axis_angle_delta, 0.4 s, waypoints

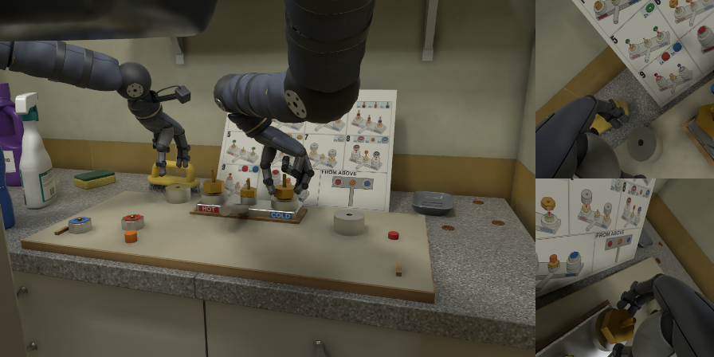R 598 -80 82, 0 0 -100, 41 -91 0, 40, tips 7 18 123, 24 75 126, 6 72 125, -10 43 56, -22 42 51. L 640 191 106, 0 0 -100, -100 9 0, 72, tips 15 -3 124, 24 -90 125, 6 -90 125, -10 -40 66, -22 -39 59. Camera -263 -254 335, 94 23 -26, 23 -97 -1

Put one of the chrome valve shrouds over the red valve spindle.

right position: -0.6 -1.9 2.0; rotation: -0.01 0.00 1.00 12.6; gripper: 7.3; thumb: 0.7 -1.5 0.1; index: 0.0 1.6 0.0; middle: 0.1 1.8 0.0; ring: 0.0 -0.4 0.7; little: 0.1 -0.3 0.7
left position: 2.0 -0.2 -3.4; rotation: -0.03 -0.39 -0.92 0.9; gripper: 7.2; thumb: 0.0 0.0 0.0; index: 0.0 0.0 0.0; middle: -0.1 0.0 0.0; ring: 0.0 0.0 0.0; little: 0.0 0.0 0.0
